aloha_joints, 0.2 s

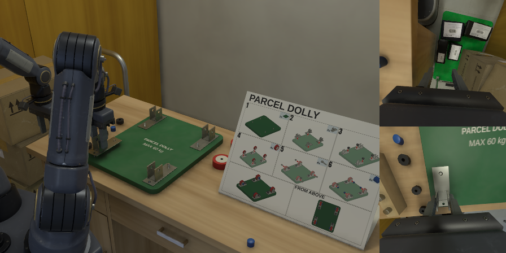R joints -47 34 -10 101 -12 59 -134, 379 21 815, 0 0 -100, -1 -100 0, 30. L joints 7 25 -12 106 -20 45 0, 422 340 725, 0 0 -100, -7 100 0, 46. Torso joints 337. Base. Camera -411 -912 1550, 70 52 -50, 59 -81 -2
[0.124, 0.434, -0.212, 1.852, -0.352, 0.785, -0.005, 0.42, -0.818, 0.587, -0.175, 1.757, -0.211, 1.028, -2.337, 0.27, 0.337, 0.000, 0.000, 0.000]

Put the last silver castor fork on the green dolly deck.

[0.124, 0.434, -0.212, 1.852, -0.352, 0.785, -0.005, 0.42, -0.816, 0.588, -0.175, 1.758, -0.212, 1.026, -2.338, 0.00, 0.337, 0.000, 0.000, -0.001]
